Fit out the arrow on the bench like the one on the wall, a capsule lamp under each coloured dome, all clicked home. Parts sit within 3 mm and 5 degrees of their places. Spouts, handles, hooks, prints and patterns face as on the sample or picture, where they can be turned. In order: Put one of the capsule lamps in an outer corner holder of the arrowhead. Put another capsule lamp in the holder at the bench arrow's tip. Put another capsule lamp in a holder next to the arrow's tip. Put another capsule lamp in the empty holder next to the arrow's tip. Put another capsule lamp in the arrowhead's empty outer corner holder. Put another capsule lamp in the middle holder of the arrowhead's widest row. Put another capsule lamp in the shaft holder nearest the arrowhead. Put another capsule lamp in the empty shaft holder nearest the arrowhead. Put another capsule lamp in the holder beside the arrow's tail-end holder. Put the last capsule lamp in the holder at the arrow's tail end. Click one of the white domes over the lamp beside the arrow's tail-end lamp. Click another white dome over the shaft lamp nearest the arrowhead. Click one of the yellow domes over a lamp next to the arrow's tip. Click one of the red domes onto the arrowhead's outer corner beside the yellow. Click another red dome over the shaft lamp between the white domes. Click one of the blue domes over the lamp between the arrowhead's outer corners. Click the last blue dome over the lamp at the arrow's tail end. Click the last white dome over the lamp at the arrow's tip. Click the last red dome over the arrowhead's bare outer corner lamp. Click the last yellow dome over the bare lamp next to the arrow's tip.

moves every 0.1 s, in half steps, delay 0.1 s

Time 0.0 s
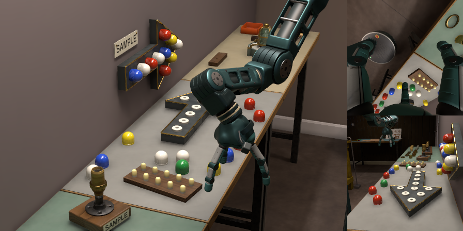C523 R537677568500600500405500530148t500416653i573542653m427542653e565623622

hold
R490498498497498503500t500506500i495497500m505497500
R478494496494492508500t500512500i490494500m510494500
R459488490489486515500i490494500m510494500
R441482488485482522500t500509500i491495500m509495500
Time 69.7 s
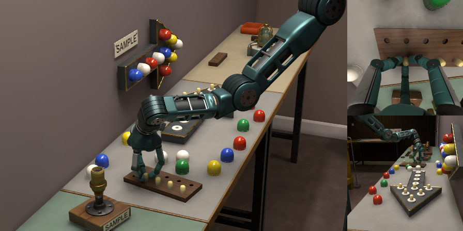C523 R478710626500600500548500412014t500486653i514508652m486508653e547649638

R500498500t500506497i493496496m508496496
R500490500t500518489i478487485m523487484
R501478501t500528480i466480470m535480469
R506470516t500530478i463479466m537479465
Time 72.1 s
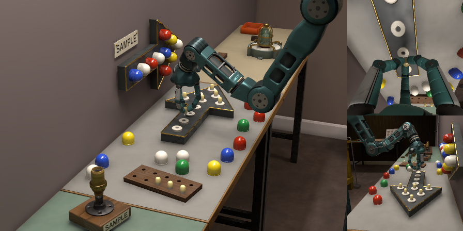C523 R509696720500600500549500413008t500490651i512507651m489506652e571669680

R531502598t500527481i463480467m537480465
R529504590i463480467m537480465
R525506577i463480467m537480465
R518508556i463480467m537480465
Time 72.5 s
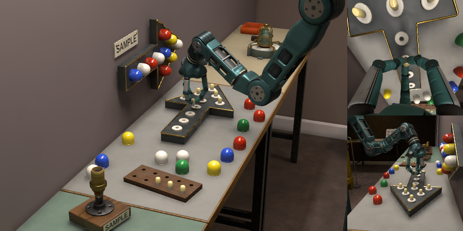C523 R516696741500600500549500413008t500490651i512507651m489506652e572667689

R512510538i463480467m537480465
R506508519i463480467m537480465
R502506506i463480467m537481465
Ri463481467m537481465
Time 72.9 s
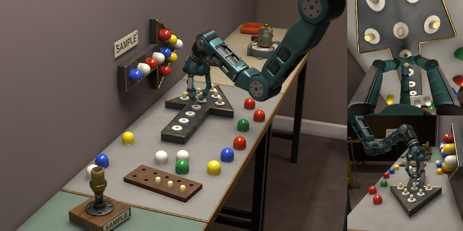C523 R519698750500600500549500413008t500490651i512507651m489506652e573665694

Ri463481467m537481465
Ri463481467m537481465
Ri463481467m537481465
Ri463481466m537481465
R499506499i463481466m538481465
R497512497i463481466m538481465
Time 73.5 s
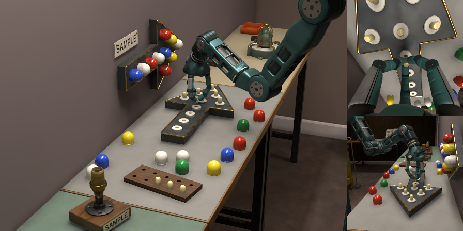C523 R519698750500600500549500413008t500490651i512507651m489506652e573666693

R500518497i463481467m538481465
R501518499i463481467m538481465
R500518500i463481467m538481465
R500520500i463481467m538481465
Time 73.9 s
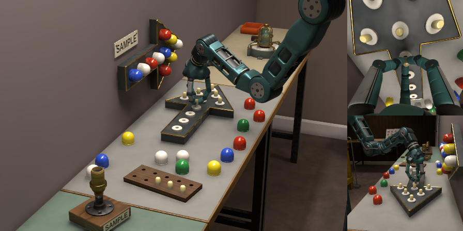C523 R519702750500600500549500413008t500490651i512507651m489506652e574666692

R502524496i463481467m538481465
R503528495i463481467m538481465
R505536493i463481468m538481466
R505542493t500528480m536479467
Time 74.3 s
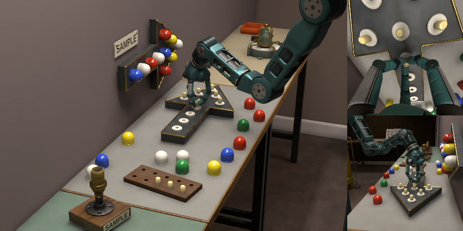C523 R519703750499600502549502413008t500490651i512507651m489506651e574666692

R505542493
hold
hold
R503524495t500515491i480488487m520488486
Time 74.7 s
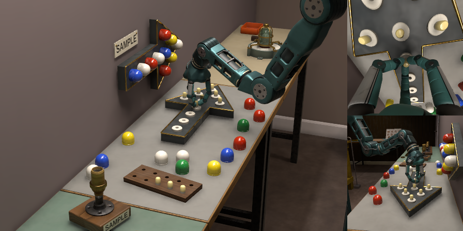C523 R519704750498600502549503413007t500490651i512507650m489506651e574667692

R502510496t500500501i499500500m501500500
R500504497t500499500i501500500m499500500
R500498497t500499500i501500500
R500486497t500499499i501500500m499500500
